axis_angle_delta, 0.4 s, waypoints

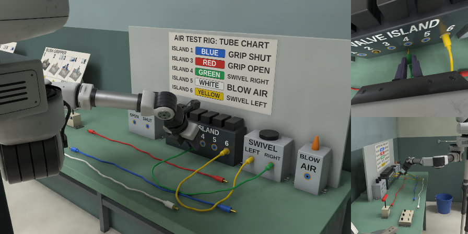R 811 104 59, 63 6 -78, 7 -100 -2, 14. Base. Camera 16 -583 521, 68 66 -33, 69 -72 -1

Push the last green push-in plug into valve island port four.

position: 0.8 -0.3 0.1; gripper: 0.0
base: 0.0 -0.1 0.0
